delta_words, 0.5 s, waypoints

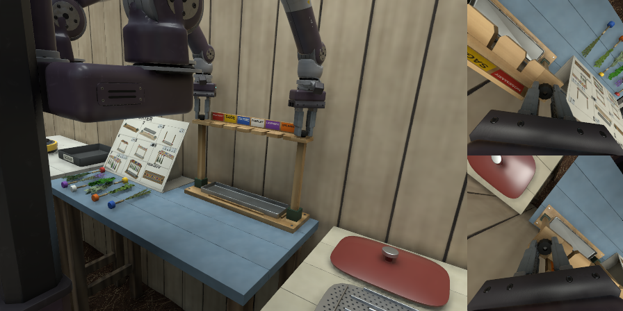R 218 151 868, 1 100 -1, -97 0 -25, 27. L -112 151 1112, 0 100 -1, -99 0 10, 26. Base. Camera 1277, 1 26 96, 100 -5 0

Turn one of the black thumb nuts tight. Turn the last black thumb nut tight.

R right 0 cw 47 close 8 L down 1 cw 47 close 6 B500500500
